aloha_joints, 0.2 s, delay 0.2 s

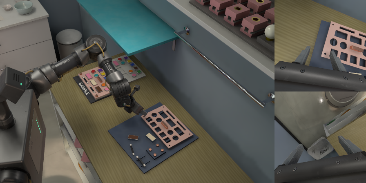R joints -18 134 22 114 -69 37 136, 417 -451 257, 0 0 -100, 0 100 0, 110. L joints 107 30 -122 108 -74 -28 19, 601 315 62, 50 30 -81, 51 -86 0, 62. Torso joints 621. Base. Camera 421 -803 1289, 10 71 -69, 99 -14 0
[1.859, 0.524, -2.133, 1.893, -1.296, -0.484, 0.329, 0.56, -0.306, 2.340, 0.382, 1.986, -1.201, 0.639, 2.382, 1.00, 0.621, 0.000, 0.000, 0.000]

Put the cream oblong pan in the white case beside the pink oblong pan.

[1.862, 0.200, -2.180, 1.719, -1.286, -0.343, 0.518, 0.56, -0.306, 2.338, 0.381, 1.987, -1.201, 0.638, 2.382, 1.00, 0.622, 0.000, 0.000, 0.000]
